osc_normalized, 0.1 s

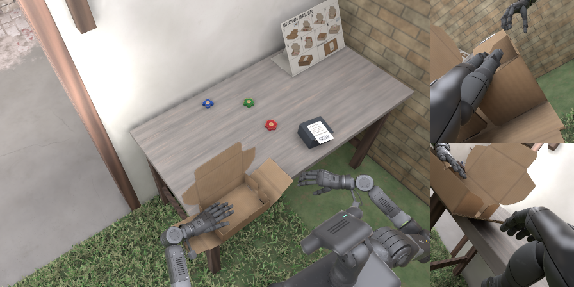R 412 -266 834, 40 46 -79, 52 60 61, 78, tips 15 1 125, 21 93 126, 4 94 125, -13 95 122, -28 94 108. L 467 147 789, -5 -51 -86, -14 86 -50, 29, tips 55 -104 74, 27 -144 96, 4 -153 102, -18 -145 97, -40 -123 85. Base. Camera -30 385 2153, 52 -26 -81, -48 -87 -3

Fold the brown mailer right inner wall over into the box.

[0.077, 0.028, -0.033, 0.017, -0.020, 0.043, -0.26, 0.002, 0.017, 0.001, 0.000, 0.000, 0.000, 0.000, 0.000, 0.000, 0.000, -0.010, 0.000, 0.000, 0.000, 0.000, 0.000, 0.000, 0.000, 0.000, 0.000, 0.000, 0.38, 0.000, 0.000, 0.000, 0.000, 0.000, 0.000, 0.000, 0.000, 0.000, 0.000, 0.000, 0.000, 0.000, 0.000, 0.000, 0.000, 0.000, 0.000]
